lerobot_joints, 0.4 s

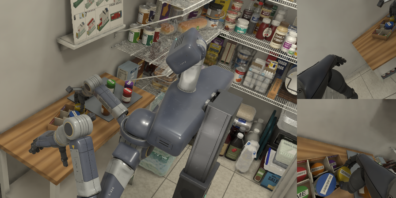R joints -57 53 60 83 -62 -75 24, 574 -103 88, 0 0 -100, 84 -54 0, 44, tips 15 16 124, 24 74 125, 6 75 125, -10 42 56, -22 41 51. L joints -90 -60 136 131 75 -109 18, 331 343 241, 0 0 -100, -100 0 0, 96, tips 15 12 123, 21 -106 124, 4 -106 125, -13 -107 122, -28 -104 102. Torso joints 592. Base. Camera -225 932 1070, 32 -77 -56, -85 -49 18
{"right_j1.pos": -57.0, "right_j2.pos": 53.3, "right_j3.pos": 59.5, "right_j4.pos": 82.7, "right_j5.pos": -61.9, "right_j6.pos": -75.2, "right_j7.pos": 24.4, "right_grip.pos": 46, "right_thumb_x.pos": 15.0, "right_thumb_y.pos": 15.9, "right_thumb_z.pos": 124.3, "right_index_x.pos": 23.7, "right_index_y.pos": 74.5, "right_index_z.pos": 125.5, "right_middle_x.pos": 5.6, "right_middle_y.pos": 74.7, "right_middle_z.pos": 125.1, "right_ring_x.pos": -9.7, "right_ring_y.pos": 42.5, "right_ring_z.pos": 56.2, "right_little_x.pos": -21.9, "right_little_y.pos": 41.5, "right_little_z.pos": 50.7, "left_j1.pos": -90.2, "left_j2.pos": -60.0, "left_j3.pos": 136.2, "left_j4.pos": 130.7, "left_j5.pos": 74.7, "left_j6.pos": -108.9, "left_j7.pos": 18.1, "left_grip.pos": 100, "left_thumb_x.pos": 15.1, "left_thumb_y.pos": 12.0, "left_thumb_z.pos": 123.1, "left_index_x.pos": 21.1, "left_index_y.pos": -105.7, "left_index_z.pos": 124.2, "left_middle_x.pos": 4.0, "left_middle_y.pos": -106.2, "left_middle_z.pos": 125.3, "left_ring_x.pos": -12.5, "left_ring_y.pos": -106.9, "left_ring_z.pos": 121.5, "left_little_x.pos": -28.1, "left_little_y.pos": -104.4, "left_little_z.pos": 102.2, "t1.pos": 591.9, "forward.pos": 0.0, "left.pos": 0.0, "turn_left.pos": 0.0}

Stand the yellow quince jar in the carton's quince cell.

{"right_j1.pos": -56.9, "right_j2.pos": 52.5, "right_j3.pos": 59.8, "right_j4.pos": 82.1, "right_j5.pos": -61.4, "right_j6.pos": -74.4, "right_j7.pos": 25.1, "right_grip.pos": 26, "right_thumb_x.pos": 15.0, "right_thumb_y.pos": 22.9, "right_thumb_z.pos": 123.3, "right_index_x.pos": 23.7, "right_index_y.pos": 71.5, "right_index_z.pos": 124.5, "right_middle_x.pos": 5.6, "right_middle_y.pos": 71.7, "right_middle_z.pos": 124.1, "right_ring_x.pos": -9.8, "right_ring_y.pos": 42.6, "right_ring_z.pos": 56.1, "right_little_x.pos": -21.3, "right_little_y.pos": 41.1, "right_little_z.pos": 50.9, "left_j1.pos": -90.3, "left_j2.pos": -60.0, "left_j3.pos": 136.1, "left_j4.pos": 130.6, "left_j5.pos": 74.6, "left_j6.pos": -108.8, "left_j7.pos": 18.1, "left_grip.pos": 100, "left_thumb_x.pos": 15.1, "left_thumb_y.pos": 12.0, "left_thumb_z.pos": 123.1, "left_index_x.pos": 21.1, "left_index_y.pos": -105.7, "left_index_z.pos": 124.2, "left_middle_x.pos": 4.0, "left_middle_y.pos": -106.2, "left_middle_z.pos": 125.3, "left_ring_x.pos": -12.5, "left_ring_y.pos": -106.9, "left_ring_z.pos": 121.5, "left_little_x.pos": -28.1, "left_little_y.pos": -104.4, "left_little_z.pos": 102.2, "t1.pos": 591.9, "forward.pos": 0.0, "left.pos": 0.0, "turn_left.pos": 0.0}
